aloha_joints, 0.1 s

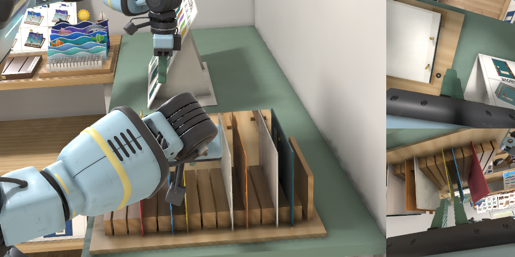R joints 71 62 -42 108 115 -69 -59, 466 -219 167, 0 79 -61, -100 0 0, 14. L joints 106 71 -83 112 88 -91 41, 435 379 119, -9 0 -100, 0 100 0, 0. Torso joints 373. Base. Camera 446 -1199 628, 4 92 -38, 100 -6 -5
[1.853, 1.244, -1.442, 1.957, 1.530, -1.581, 0.709, 0.00, 1.236, 1.085, -0.737, 1.888, 2.001, -1.201, -1.038, 0.13, 0.373, 0.000, 0.000, 0.000]

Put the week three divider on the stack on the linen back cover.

[1.853, 1.244, -1.441, 1.957, 1.530, -1.581, 0.709, 0.00, 1.234, 1.079, -0.740, 1.891, 1.994, -1.195, -1.032, 0.13, 0.373, 0.000, 0.000, 0.000]
